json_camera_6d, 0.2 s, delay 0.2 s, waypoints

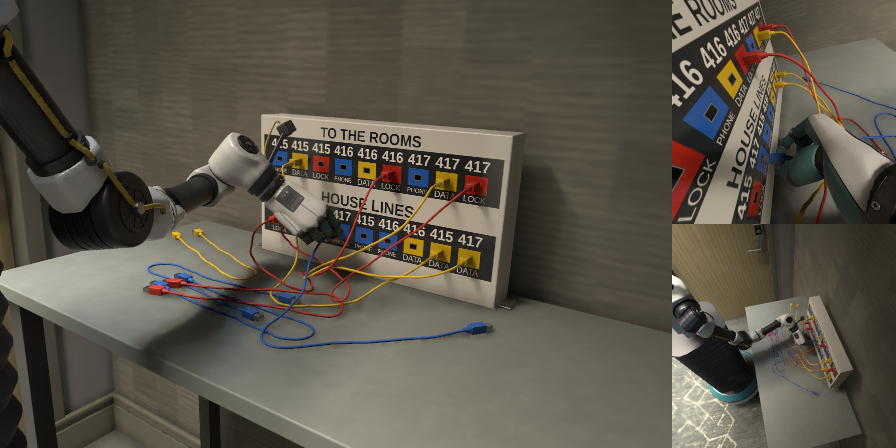R -10 14 1032, 44 52 73, 66 36 -65, 2, tips 13 35 124, 19 58 126, 7 45 63, -10 43 56, -22 42 51. Base. Camera 1219, 3 -97 -26
{"arm": {"position": [-0.010, 0.014, 1.032], "rotation": [0.608, -0.771, 0.190, 0.664, 0.362, -0.654], "gripper": 0.002, "thumb": [0.013, 0.035, 0.124], "index": [0.019, 0.058, 0.126], "middle": [0.007, 0.045, 0.063], "ring": [-0.010, 0.043, 0.056], "little": [-0.022, 0.042, 0.051]}, "base": [0.000, 0.000, 0.000]}

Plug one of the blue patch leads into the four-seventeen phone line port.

{"arm": {"position": [-0.008, 0.013, 1.036], "rotation": [0.627, -0.759, 0.177, 0.643, 0.375, -0.668], "gripper": 0.001, "thumb": [0.018, 0.055, 0.117], "index": [0.020, 0.038, 0.117], "middle": [0.007, 0.044, 0.064], "ring": [-0.010, 0.043, 0.056], "little": [-0.022, 0.042, 0.050]}, "base": [0.000, 0.000, 0.000]}
